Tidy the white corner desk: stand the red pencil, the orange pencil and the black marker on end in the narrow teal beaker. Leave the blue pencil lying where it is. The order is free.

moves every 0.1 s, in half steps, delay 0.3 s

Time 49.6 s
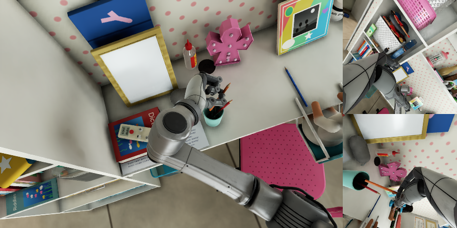C570 R514656319577561518478500597000t518543623i519558624m507549568r489546560e549652240 L445554192560518578579473445104t509510633i525388635m507387635r489387631e439609087

R499524496508500481500t500508496
R499546498506502485500t500508496
R497562500t500509496i501493497
R496570498t500511495i501492496
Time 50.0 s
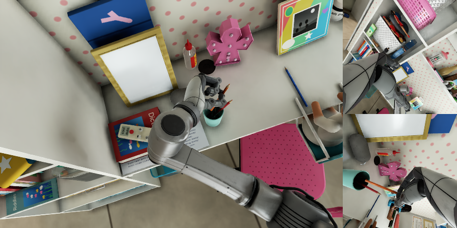C570 R514658318580557519478498597000t518543623i519558624m507549568r489546560e550652240 L445554192560518578579473445104t509510633i525388635m507387635r489387631e439609087

R498568497t500512495i502491495
R498562497t500513494i502489494
R497554500t500514494
R497544500t500514494
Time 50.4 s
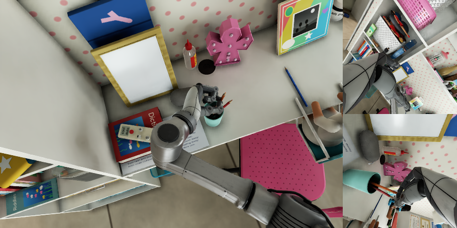C570 R514672319583552519479498598000t518543623i519558624m507549568r489546560e549653238 L445554192560518578579473445104t509510633i525388635m507387635r489387631e439609087

R499530498t500514494
R500514497t500512494i502490495
Rt499508496i501494497
R503498498t499507497i501495498
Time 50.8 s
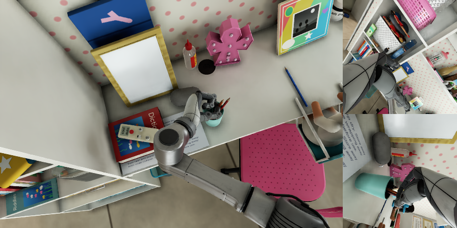C570 R513684319583552519479498598000t518543623i519558624m507549568r489546560e548654236 L445554192560518578579473445104t509510633i525388635m507387635r489387631e439609087

Rt499507497
R502498499t499507497
Rt500507497m500500501
Rt500504498i501497499
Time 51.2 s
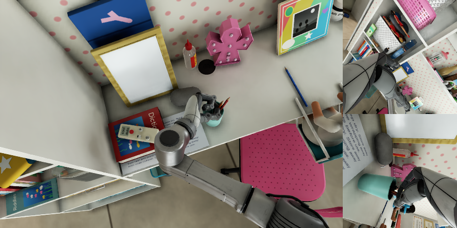C570 R513685319583553520478498598000t518543623i519558624m507549568r489546560e548654235 L445554192560518578579473445104t509510633i525388635m507387635r489387631e439609087

R500496497t500500501i500499500m500500499
R499496498t500499500i500501500m500500499
R499496498
R500494497t500499499i500502499
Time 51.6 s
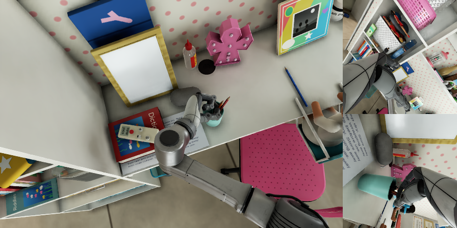C570 R513685319583553520478498598000t518543623i520558624m507548569r489546560e548654235 L445554192560518578579473445104t509510633i525388635m507387635r489387631e439609087

R500494497t500498500
R500496497t499495500i499505500m500500501r500500501
R499496498t499493499i499507500m500499506r500498505
R492486496t499491499i499510500m500498508r500499506
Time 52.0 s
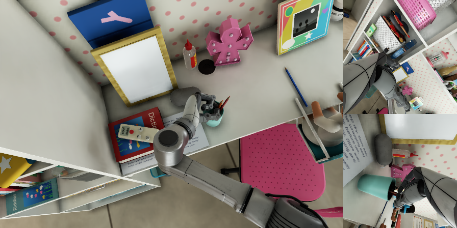C570 R512684318583553520478498598000t518542623i520560624m507548568r489546560e548654235 L445554192560518578579473445104t509510633i525388635m507387635r489387631e439609087

R477470493t499490500i499510500m500498508r500499506
R460450488t499492500i499508500m500500506r500499506
R448430486m500501504
R441418483r500499503
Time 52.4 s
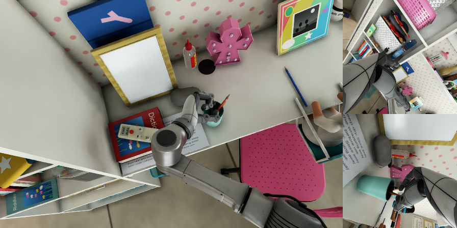C570 R510682318583553519478498598008t517533622i518569624m507547574r489545566e547654235 L445554192560518578579473445104t509510633i525388635m507387635r489387631e439609087

R441412483t500499500m500500502
R448416486
R456426487
R471448490
